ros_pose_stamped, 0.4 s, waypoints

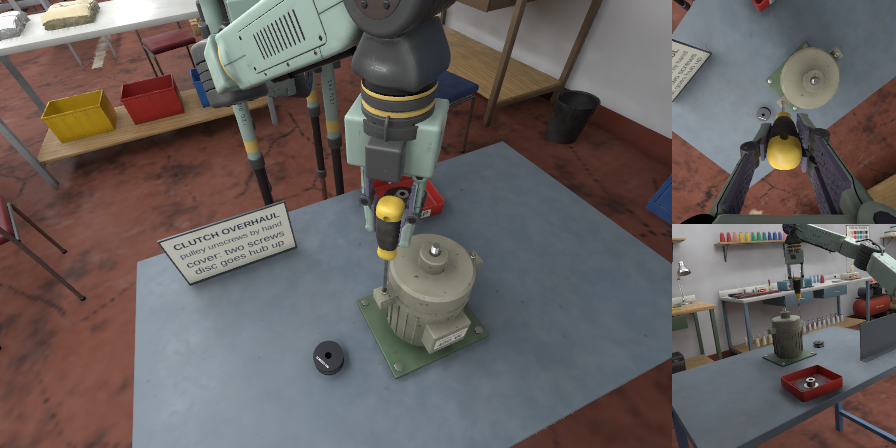R 830 3 331, 1 0 -100, 64 77 0, 31. Base. Camera 1074 -124 628, -66 16 -74, 32 95 -8
pose: {position: {x: 0.8298, y: 0.0027, z: 0.3308}, orientation: {x: 0.338, y: 0.941, z: 0.000, w: 0.003}}
gripper: {position: 0.0311}
base: {forward: 0.0000, left: 0.0000, turn_left: 0.000}

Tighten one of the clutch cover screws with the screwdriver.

pose: {position: {x: 0.8294, y: -0.0002, z: 0.3277}, orientation: {x: 0.675, y: 0.738, z: 0.002, w: 0.000}}
gripper: {position: 0.0217}
